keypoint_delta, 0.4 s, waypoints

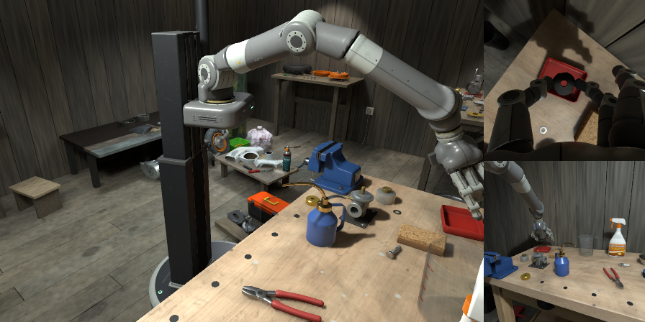R 633 445 798, 47 88 -8, -10 -4 -99, 39, tips 0 -33 175, 30 95 176, 0 29 177, -30 95 176. Camera 558, 0 41 91, 100 -1 0

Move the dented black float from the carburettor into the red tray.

R497540494500499496510500525t500508498i500500500m500489497r500500500
